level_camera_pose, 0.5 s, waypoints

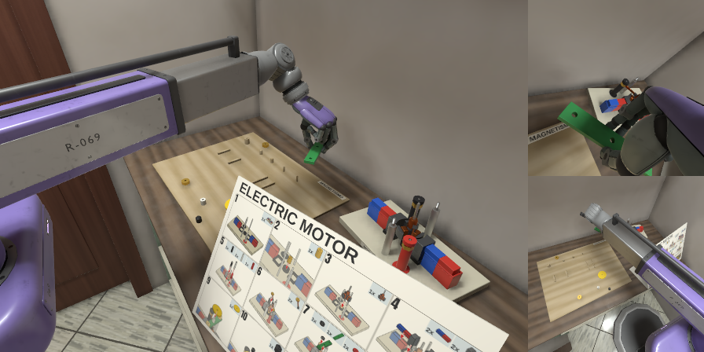R 129 392 701, -1 100 1, 90 1 -44, 21, tips 15 28 122, 24 63 123, 6 64 122, -8 28 64, -17 31 56. Base. Camera 584, -2 57 82, 100 3 0
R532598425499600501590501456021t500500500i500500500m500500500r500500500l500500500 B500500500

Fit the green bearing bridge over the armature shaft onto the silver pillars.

R568599390499600500554501416006t503523491i498486496m500489495r500500499l501500501
